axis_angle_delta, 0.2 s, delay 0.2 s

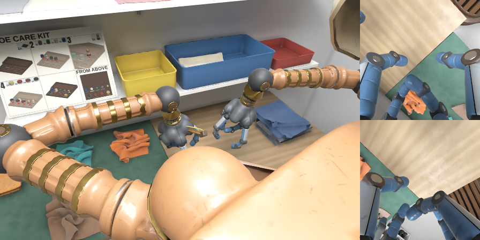R 533 -108 249, 14 23 -96, -99 0 -14, 82, tips 0 -44 179, -20 0 142, 0 57 179, -47 0 179. L 533 103 247, 14 -22 -96, -99 0 -14, 83, tips 0 57 179, 47 0 179, 0 -45 179, 20 0 142. Base. Camera -72 333 920, 72 -27 -64, -34 -94 1

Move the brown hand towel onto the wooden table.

right position: 0.0 0.1 0.0; rotation: -0.99 0.07 -0.08 0.1; gripper: 8.2; thumb: 0.0 0.0 0.0; index: 0.0 0.0 0.0; middle: 0.0 0.0 0.0; ring: 0.0 0.0 0.0
left position: 0.0 0.1 0.0; rotation: -0.95 0.31 0.01 0.1; gripper: 8.3; thumb: 0.0 0.0 0.0; index: 0.0 0.0 -0.1; middle: 0.0 0.0 0.0; ring: 0.0 0.0 0.0
base: -1.6 11.5 0.0
